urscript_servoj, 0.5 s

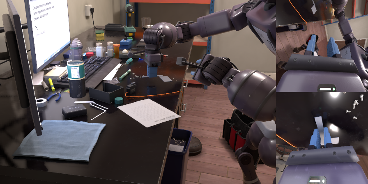R joints 96 49 -53 100 -109 98 52, 726 -88 787, 1 1 -100, 25 -97 -1, 14. L joints 29 61 13 133 -65 53 -167, 561 211 905, 19 -95 -27, -44 -32 84, 35. Torso joints 68. Camera 742 1308 1247, 3 -93 -37, -100 -3 0
servoj([1.6775, 0.8619, -0.9272, 1.7406, -1.9064, 1.7094, 0.9100]) # right
rq_move(218) # right
servoj([0.5050, 1.0691, 0.2318, 2.3219, -1.1309, 0.9229, -2.9216]) # left
rq_move(159) # left
set_torso([0.068])

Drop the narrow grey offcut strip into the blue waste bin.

servoj([1.5716, 0.9265, -0.8275, 2.0416, -1.8221, 1.7412, 1.3333]) # right
rq_move(224) # right
